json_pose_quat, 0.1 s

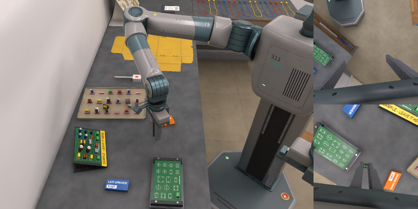R 504 -300 127, 0 0 -100, -37 -93 0, 15. L 559 226 362, 0 0 -100, 0 100 0, 128. Base. Camera 1044 204 992, -53 -50 -68, -69 73 1
{"right": {"position": [0.504, -0.300, 0.127], "rotation": [0.002, 0.982, -0.189, 0.000], "gripper": 0.015}, "left": {"position": [0.559, 0.226, 0.362], "rotation": [0.001, 0.000, -1.000, -0.001], "gripper": 0.128}, "base": [0.000, 0.000, 0.000]}

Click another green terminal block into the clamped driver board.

{"right": {"position": [0.514, -0.222, 0.127], "rotation": [-0.001, 0.946, -0.324, 0.002], "gripper": 0.000}, "left": {"rotation": [0.001, 0.000, -1.000, 0.000]}}
